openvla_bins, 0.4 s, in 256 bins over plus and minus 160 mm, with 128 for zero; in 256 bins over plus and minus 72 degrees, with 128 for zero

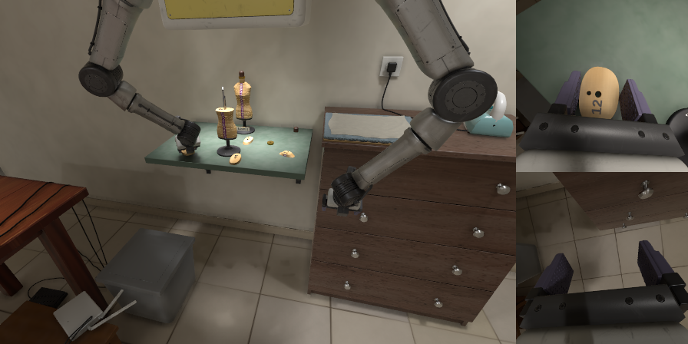R 281 119 873, 16 41 90, 97 10 -22, 94. L -319 -113 1144, -30 21 93, 91 -24 35, 57. Base. Camera 1340, -3 -86 -51

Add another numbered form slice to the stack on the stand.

128 128 128 128 128 128 255 127 98 111 128 151 141 147 128 128 128
